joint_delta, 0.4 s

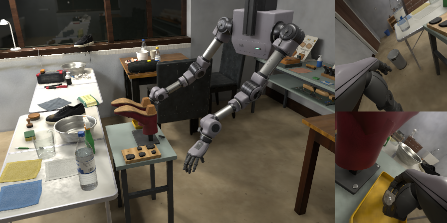R joints 15 25 46 26 -28 1, 486 -549 33, 0 0 -100, 94 -33 1, 35, tips 15 21 124, 23 71 125, 5 72 125, -12 43 56, -28 40 51. L joints 27 -14 41 -25 -33 19, 610 125 69, 0 0 -100, -100 0 0, 96, tips 15 12 123, 26 -105 124, 5 -106 125, -16 -106 122, -40 -102 103. Torso joints 572. Base. Camera 1492 1098 958, -54 -74 -41, -80 60 -2

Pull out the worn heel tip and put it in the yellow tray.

R492503520494489512508t500495500i501506501m500507500r500499501l500499501 B500500500
